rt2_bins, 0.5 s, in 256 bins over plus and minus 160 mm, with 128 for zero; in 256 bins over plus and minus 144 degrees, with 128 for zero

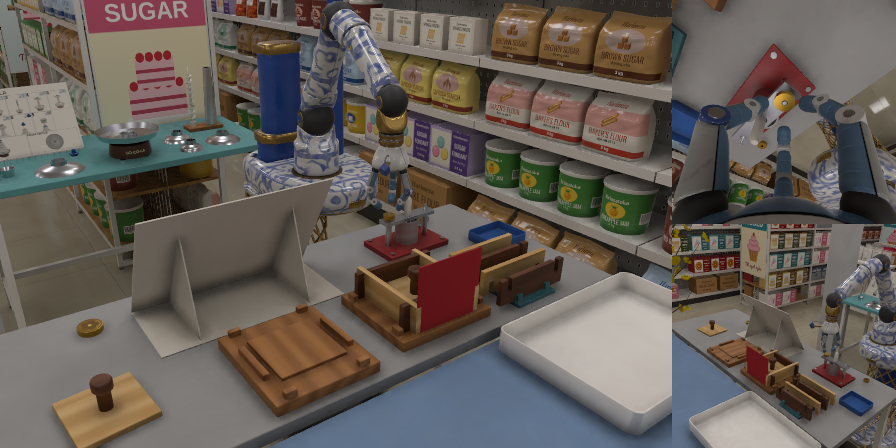R 510 -66 137, 0 1 -100, -97 -23 0, 40, tips 0 -28 147, 24 14 147, -24 14 147. Base. Camera 1604 -944 700, -76 50 -41, 55 83 -1

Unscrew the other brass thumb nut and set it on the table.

0 127 128 106 128 128 128 206 128 132 127 124 126 127 132 126 128 128 128 128
